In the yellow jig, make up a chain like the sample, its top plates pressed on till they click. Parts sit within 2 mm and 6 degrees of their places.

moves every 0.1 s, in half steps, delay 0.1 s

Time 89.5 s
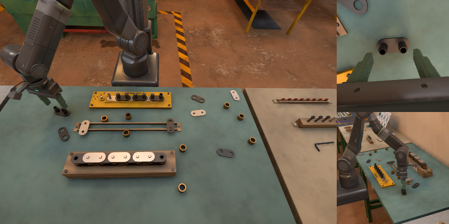C553 R387646358500600500403500523069e433518399

R502534500
R502524500
R502512502
hold
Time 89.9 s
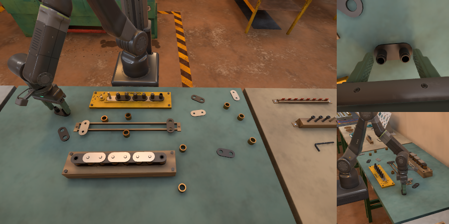C553 R387653358500600501403500523069e430521394

hold
R502498500498500500460
R502498500498500500460
R502498502500500500460
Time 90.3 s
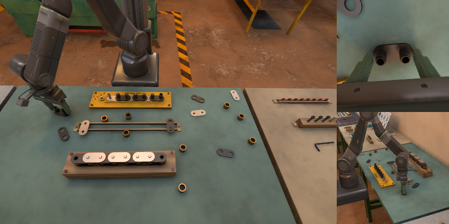C553 R387654358500600500403500523069e429521394

hold
R502498500500500500460
R502498500500500500490
R502498500500500500490
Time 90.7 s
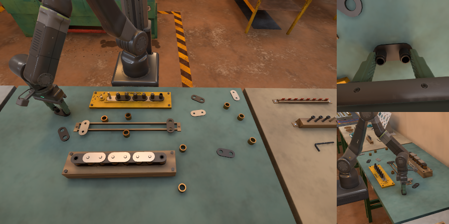C553 R387654358500600500403500523057e429521394

R502498500500500502490
hold
R502500502500500500500
hold
hold
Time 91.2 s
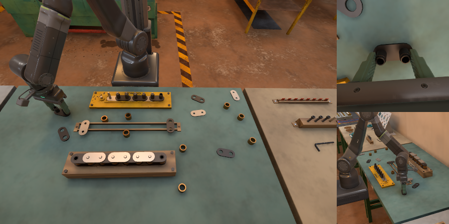C553 R387654358500600500403500523057e430521394

hold
hold
R502482502
R504464503
R515444506500498500500
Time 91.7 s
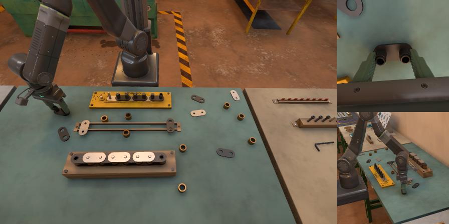C553 R387651358500600500403500523057e430521395

R534432514500494500500
R560442528500490500500
R583462538500486500500
R593474541500486500500
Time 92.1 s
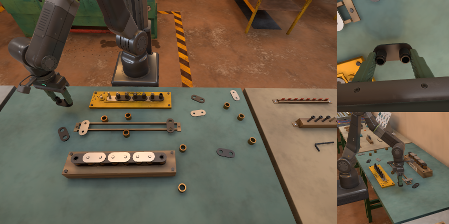C553 R396640362500600500401500517057e439514406

R595474541500486500500
R595476541500484500500
R595478540500484498500
R591486539500486498500
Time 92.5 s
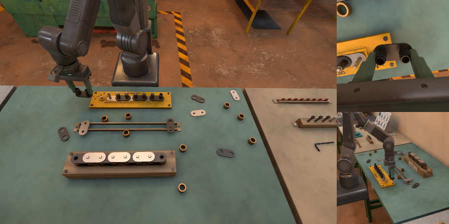C553 R416635371499600500400499506057e452508421

R581494535500486498500
R557508525500490498500
R530518513500494498500
R512516504
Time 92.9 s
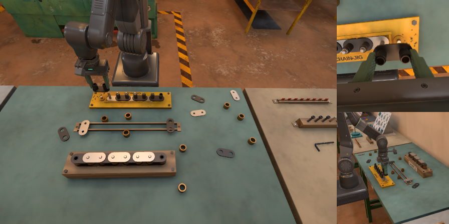C553 R431635378500600500400500497057e458507433

hold
hold
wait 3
R500500498
hold
